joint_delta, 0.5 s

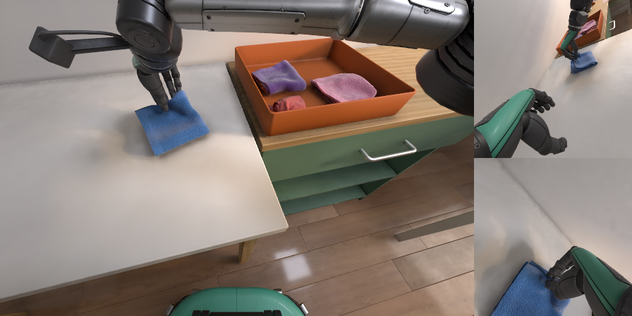R joints 124 8 -92 90 67 -65 58, 569 166 859, 9 4 -99, 84 53 10, 0, tips 16 36 124, 21 51 126, 6 49 126, -13 47 121, -28 49 110. L joints -20 67 80 108 110 -91 -30, 415 470 931, 12 -9 -99, -82 55 -15, 66, tips 15 -6 124, 21 -88 125, 4 -88 125, -12 -88 121, -27 -88 110. Torso joints 82. Base. Head 0 32. Camera 244 0 1089, 60 0 -80, 0 -100 0

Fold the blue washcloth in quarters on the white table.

R484450505403563475426500t504536483i498478490m499489494r500500500l500501500 L500500500500500500500499t500500500i500500500m500500500l499499500 B500500500
